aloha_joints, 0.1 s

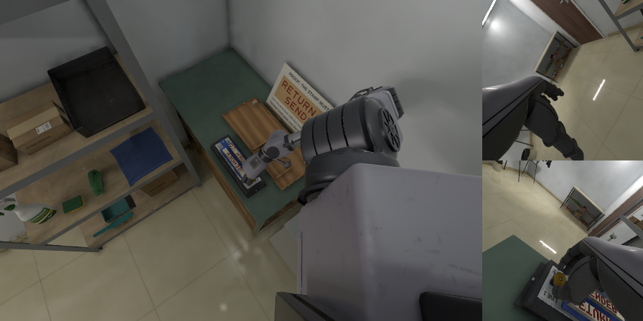R joints -50 41 107 76 -25 -65, 154 -373 865, 3 2 -100, 73 68 4, 29, tips 14 23 124, 22 67 125, 5 67 126, -12 42 56, -28 39 51. L joints -34 5 123 146 57 -149, 276 280 932, -1 34 -94, -92 -37 -12, 96, tips 15 12 123, 26 -105 124, 5 -106 125, -16 -106 122, -40 -102 103. Torso joints 661. Base. Head -83 66. Camera 167 -59 1751, 5 -41 -91, -99 -12 0
[-0.601, 0.079, 2.152, 2.548, 0.999, -2.601, 1.00, 0.015, 0.012, 0.123, 0.026, -0.105, 0.124, 0.005, -0.106, 0.125, -0.016, -0.106, 0.122, -0.040, -0.102, 0.103, -0.865, 0.721, 1.872, 1.331, -0.444, -1.136, 0.30, 0.014, 0.023, 0.124, 0.022, 0.067, 0.125, 0.005, 0.067, 0.126, -0.012, 0.042, 0.056, -0.028, 0.039, 0.051, 0.661, 0.000, 0.000, 0.000, -1.449, 1.151]

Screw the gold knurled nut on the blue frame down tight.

[-0.602, 0.081, 2.153, 2.549, 1.001, -2.600, 1.00, 0.015, 0.012, 0.123, 0.026, -0.105, 0.124, 0.005, -0.106, 0.125, -0.016, -0.106, 0.122, -0.040, -0.102, 0.103, -0.734, 0.790, 1.799, 1.526, -0.814, -1.585, 0.32, 0.014, 0.023, 0.124, 0.022, 0.068, 0.125, 0.005, 0.069, 0.125, -0.012, 0.042, 0.058, -0.028, 0.039, 0.053, 0.660, 0.000, 0.000, 0.000, -1.448, 1.151]
